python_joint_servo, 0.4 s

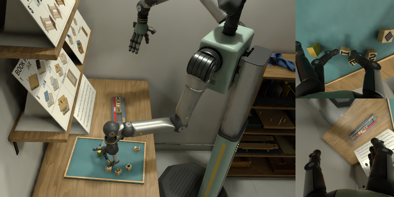R joints 128 3 -119 84 -68 40 79, 545 2 426, 0 0 -100, 0 100 0, 126, tips 0 -75 145, 23 74 147, 0 74 147, -23 74 147. L joints 4 -1 53 99 -7 -101 -58, 348 538 38, 4 -2 -100, -98 20 -5, 32, tips 0 26 145, 23 -103 129, 0 -24 147, -23 -103 129. Torso joints 840. Base. Camera -262 1307 1205, 38 -70 -61, -84 -54 9
right.servo_j([2.238, 0.059, -2.070, 1.474, -1.191, 0.703, 1.382])
right.gripper.move(0.126)
right.move_thumb(0.000, -0.075, 0.145)
right.move_index(0.023, 0.074, 0.147)
right.move_middle(0.000, 0.074, 0.147)
right.move_ring(-0.023, 0.074, 0.147)
left.servo_j([0.078, -0.009, 0.933, 1.735, -0.120, -1.759, -1.020])
left.gripper.move(0.032)
left.move_thumb(0.000, 0.026, 0.145)
left.move_index(0.023, -0.103, 0.129)
left.move_middle(0.000, -0.024, 0.147)
left.move_ring(-0.023, -0.103, 0.129)
torso.move(0.840)
base.move(0.000, 0.000, 0.000)

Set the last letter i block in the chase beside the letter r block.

left.servo_j([0.076, -0.011, 0.933, 1.730, -0.121, -1.749, -1.020])
left.gripper.move(0.011)
left.move_thumb(0.000, 0.020, 0.143)
left.move_index(0.023, -0.100, 0.131)
left.move_middle(0.000, -0.014, 0.145)
left.move_ring(-0.023, -0.101, 0.131)
